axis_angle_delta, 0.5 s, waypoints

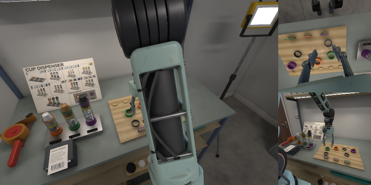R 466 -80 149, 3 1 -100, -14 99 1, 64. Base. Camera -1 104 691, 71 -27 -65, -36 -93 0

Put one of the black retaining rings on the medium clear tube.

position: 5.8 -18.6 -6.7; rotation: -0.34 0.74 0.58 2.1
base: 0.0 0.0 0.0
